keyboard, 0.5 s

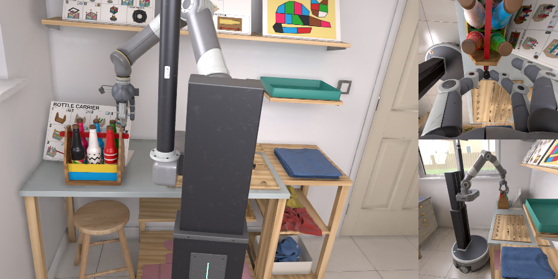R -337 528 1422, -1 100 5, -12 -5 99, 9, tips 0 -21 176, 30 57 178, 0 11 178, -30 57 178. Base. Camera 814, 3 38 92, 100 -9 0

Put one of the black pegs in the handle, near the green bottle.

> d2 f16 w1 j2 x9
